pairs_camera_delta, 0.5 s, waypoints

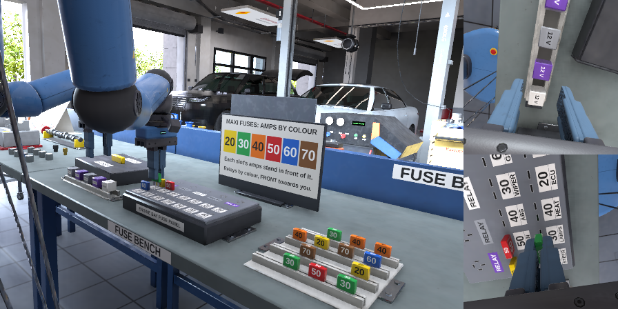R -192 49 879, -4 98 17, -65 10 -75, 8. L -392 -7 1019, -5 98 18, 65 -10 75, 44. Base. Camera 1176, 5 -98 -18

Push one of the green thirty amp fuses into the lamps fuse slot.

R: position x=-5 y=+12 z=+6 rotation rx=+0.2 ry=+0.0 rz=+0.2 grip=-8 | L: position x=+0 y=+0 z=-1 | base forward=+0 left=+0 turn_left=+0.0
